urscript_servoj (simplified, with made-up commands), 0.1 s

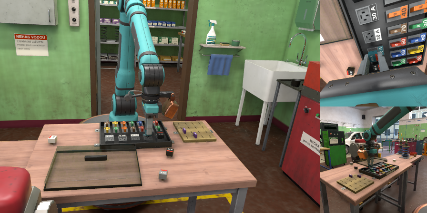R joints 22 5 118 0 58 -86, 602 -217 59, 0 0 -100, -90 44 0, 24. Camera 1367 -802 532, -72 60 -36, 62 78 7
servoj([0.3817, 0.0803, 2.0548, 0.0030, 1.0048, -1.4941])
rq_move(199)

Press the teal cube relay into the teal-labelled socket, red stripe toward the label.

servoj([0.3817, 0.0812, 2.0558, 0.0038, 1.0028, -1.4948])
rq_move(255)
